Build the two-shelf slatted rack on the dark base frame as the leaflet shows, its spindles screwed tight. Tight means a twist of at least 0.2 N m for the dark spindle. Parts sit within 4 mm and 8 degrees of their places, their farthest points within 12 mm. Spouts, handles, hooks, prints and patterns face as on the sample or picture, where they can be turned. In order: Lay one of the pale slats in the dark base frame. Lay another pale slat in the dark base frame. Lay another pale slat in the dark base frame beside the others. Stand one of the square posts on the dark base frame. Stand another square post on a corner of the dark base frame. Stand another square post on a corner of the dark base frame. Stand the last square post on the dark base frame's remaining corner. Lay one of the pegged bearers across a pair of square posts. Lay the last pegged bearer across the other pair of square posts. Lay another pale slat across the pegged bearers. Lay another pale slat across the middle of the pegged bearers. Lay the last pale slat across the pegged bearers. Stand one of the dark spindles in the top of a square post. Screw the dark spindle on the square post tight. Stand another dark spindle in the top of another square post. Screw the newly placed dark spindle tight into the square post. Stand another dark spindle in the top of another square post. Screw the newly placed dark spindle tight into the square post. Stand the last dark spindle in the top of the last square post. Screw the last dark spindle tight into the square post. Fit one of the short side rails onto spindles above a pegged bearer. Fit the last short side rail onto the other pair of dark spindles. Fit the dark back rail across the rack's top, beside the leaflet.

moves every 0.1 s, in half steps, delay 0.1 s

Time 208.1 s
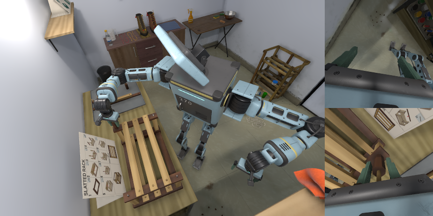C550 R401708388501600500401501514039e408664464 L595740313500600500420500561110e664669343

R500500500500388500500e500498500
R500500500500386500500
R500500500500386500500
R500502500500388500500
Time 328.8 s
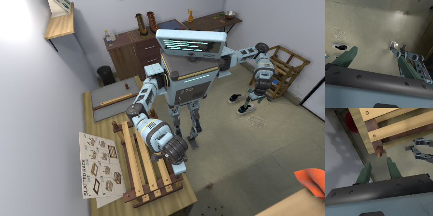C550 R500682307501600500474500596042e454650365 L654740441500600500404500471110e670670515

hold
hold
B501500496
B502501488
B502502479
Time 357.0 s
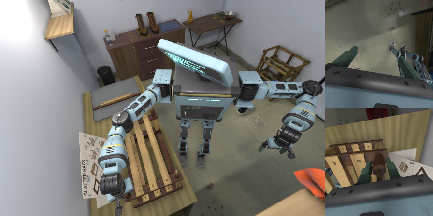C550 R436709285501600500415500447038e432661362 L646740345500600500401500515110e693670405

R500500500500386502500e498494502
R500500500500386502500
R500498500500388500500
R500500500502388500500
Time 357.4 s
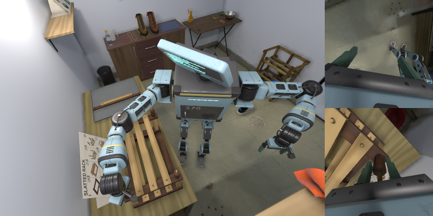C550 R436709285501600499494499400038e432661362 L646740345500600500401500515110e693670405

R500502500502386502500
R502500500500386502500e498494502
R500500500500388500500
R498498500500390500487
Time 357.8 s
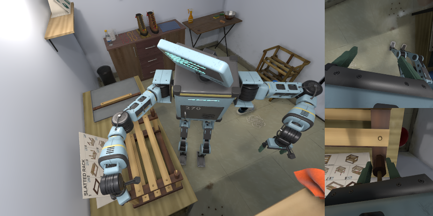C550 R436709285500600500563500422038e432661362 L646740345500600500401500515110e693670405

R500502500500424500500
R500500500500470500500
hold
R500500500500502500500
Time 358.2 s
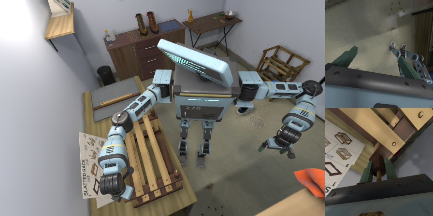C550 R436709285501600499594499466029e432661362 L646740345500600500401500515110e693670405

R500500500500538500500
R500500500500584500500e500496500
R500500500500608500500
R500500500500612500500
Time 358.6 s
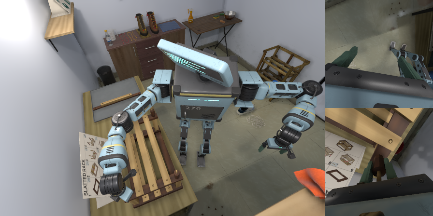C550 R436709285501600499580499440029e432661362 L646740345500600500401500515110e693670405

R500500500500612500500
R498500500498614500500e500496502
R498500500498614500500
R498500500498614500500
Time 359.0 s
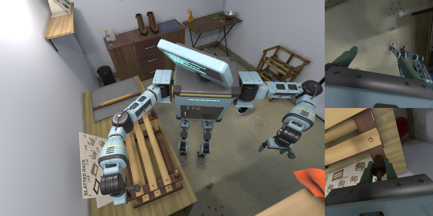C550 R436709285500600500498500400029e432661362 L646739345500600500401500515110e693669405

R500500500500612500500
R500500500500612500500e500498502
R500500502498612500500
R500500502498614500500
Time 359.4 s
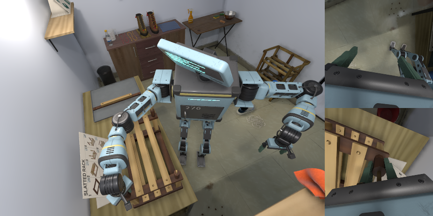C550 R436709285500600500432500427029e433661362 L646740345500600500401500515110e693670405

R500500500500614500500
R500500500500614500500e500498500
R500500500500614500500
R500500500500612500500
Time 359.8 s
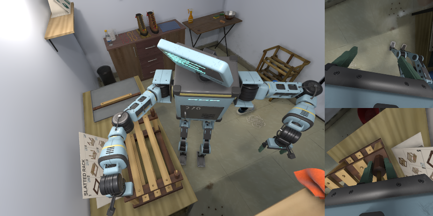C550 R436709285501600500401501514029e432661362 L646740345500600500401500515110e693670405

R500500500500612500500e500498502
R500500500500614500500
R500500500500614500500
R500500500500614500500
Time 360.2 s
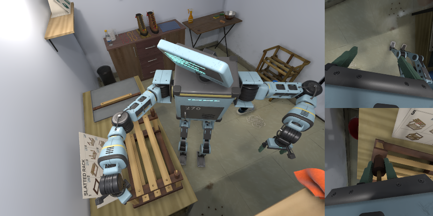C550 R436709285501600500436501577029e432661361 L646740345500600500401500515110e693670405

R500500500500612500500e500498502
R500500502500612500500
R500500500500612500500
R500500500500614500500
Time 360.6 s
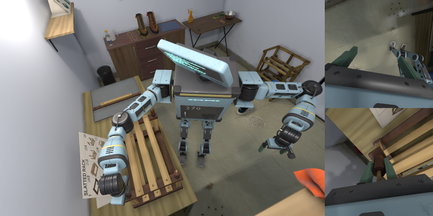C550 R436709285501600500525500597029e432662362 L646740345500600500401500515110e693670405

R500500500500614500500e500498500
R500500500500610500500
R500500500500576500500
R500500500500530500500
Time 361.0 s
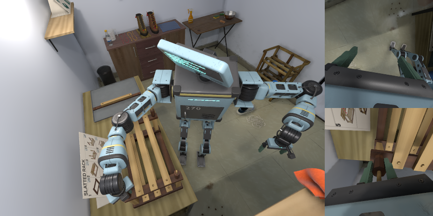C550 R436709285501600499584499555029e432662362 L646740345500600500401500515110e693670405

R500500500500506500500
hold
R500500500500500500510
R500500500500500500509
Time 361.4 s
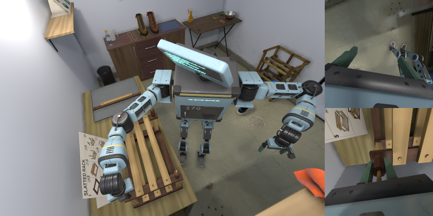C550 R436709285501600499590499543029e432662362 L646740345500600500401500515110e693670405

hold
hold
R500500500500496500500
R500500500500462500500
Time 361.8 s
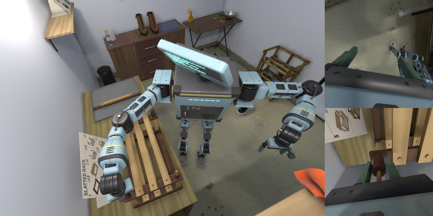C550 R436709285501600499590499544038e432662362 L646740345500600500401500515110e693670405

R500500500500418502500
R500500500500394502500e500494500
R500500500502388500500
R500500500502388500500
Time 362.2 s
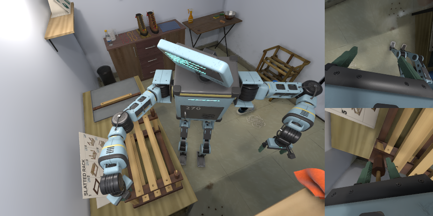C550 R436709285501600499539500592038e432662362 L646739345500600500401500515110e693670405

R500502500502388500500
R500500500500386500500e498496502
R500500500500386500500
R500500502500388502500
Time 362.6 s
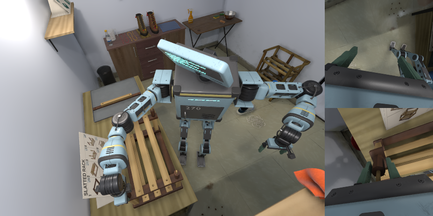C550 R436709285501600500467500594038e432662362 L646740345500600500401500515110e693670405

R500498500500388502500
R500500500500388500500e500496502
R500500500502386500500
R500500500502386500500
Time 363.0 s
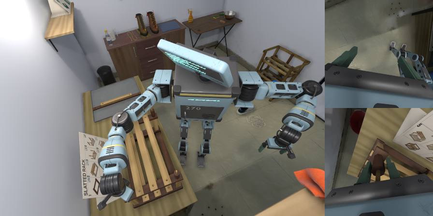C550 R436709285501600499408501538038e432662362 L646739345500600500401500515110e693670405

R500502500500386500500
R500500500500386500500e498496502
R500500500500388502500
R500500500500388502500
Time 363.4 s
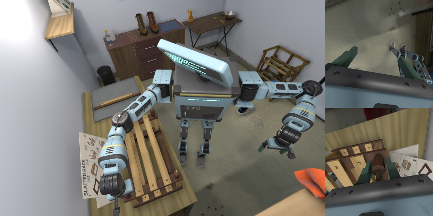C550 R436709285501600500415500447038e432661362 L646740345500600500401500515110e693670405

R500500500500388502500
R500500500500386500500e500496500
R500500500502386500500
R500498500500388502500
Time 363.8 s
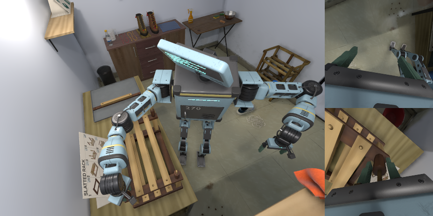C550 R436709285501600499473500404038e432661362 L646739345500600500401500515110e693670405

R500502500500388502500
R498500500500386500500e500496500
R500500500502386500500
R500498498500386502500
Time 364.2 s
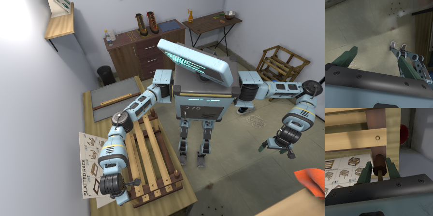C550 R436709285501600500555499416038e432661362 L646739345500600500401500515110e693670405

R500502500500390502487
R500500500500426500500
R500500500500470500500
hold
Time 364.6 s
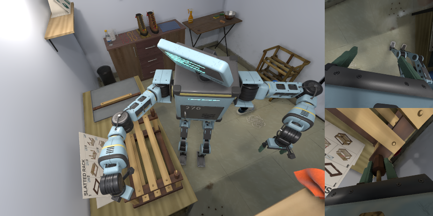C550 R436709285501600499594499466029e432661362 L646740345500600500401500515110e693669405

R500500500500504500500
R500500500500538498500e500494500
R500500500500582498500
R500500500500608500500
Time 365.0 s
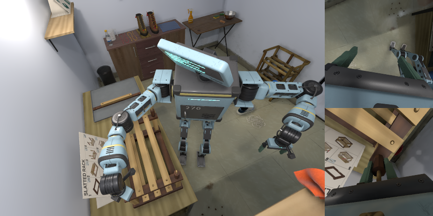C550 R436709285501600499586499449029e432661362 L646740345500600500401500515110e693670405

R500500500500614500500
R500500500498612500500e498498502
R500500500498612500500
R500500500498614500500
